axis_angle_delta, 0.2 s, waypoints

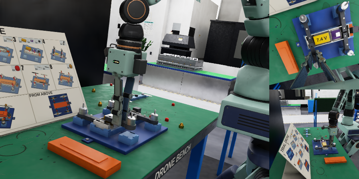R 326 307 70, 0 -1 -100, -4 -100 0, 15. Base. Camera -10 855 287, 47 -86 -21, -85 -50 13

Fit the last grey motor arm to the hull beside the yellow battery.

position: 0.0 0.0 -0.4; gripper: 0.9
base: 0.0 0.0 0.0
